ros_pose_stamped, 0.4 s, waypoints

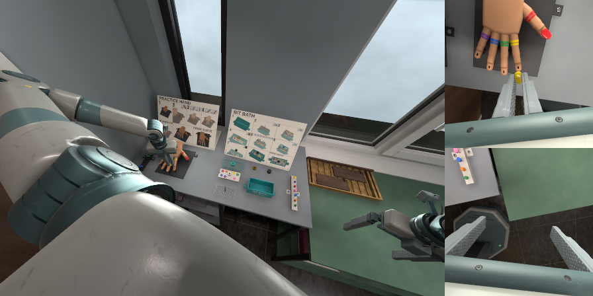R 445 -321 244, 1 0 -100, 0 -100 0, 128. L 306 528 118, 0 0 -100, 62 -79 0, 13. Base. Head 35 52. Camera 115 44 816, 50 35 -79, 58 -82 0
right_pose: {position: {x: 0.4448, y: -0.3207, z: 0.2440}, orientation: {x: 1.000, y: 0.000, z: 0.004, w: 0.001}}
right_gripper: {position: 0.1280}
left_pose: {position: {x: 0.3056, y: 0.5277, z: 0.1178}, orientation: {x: -0.945, y: -0.326, z: 0.001, w: 0.000}}
left_gripper: {position: 0.0126}
base: {forward: 0.0000, left: 0.0000, turn_left: 0.000}
head: {pan: 0.614, tilt: 0.909}

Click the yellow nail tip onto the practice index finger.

right_pose: {position: {x: 0.4447, y: -0.3209, z: 0.2439}, orientation: {x: 1.000, y: 0.000, z: -0.001, w: 0.000}}
left_pose: {position: {x: 0.3055, y: 0.5272, z: 0.0816}, orientation: {x: -0.945, y: -0.327, z: 0.001, w: 0.000}}
left_gripper: {position: 0.0000}
base: {forward: 0.0002, left: 0.0004, turn_left: 0.000}
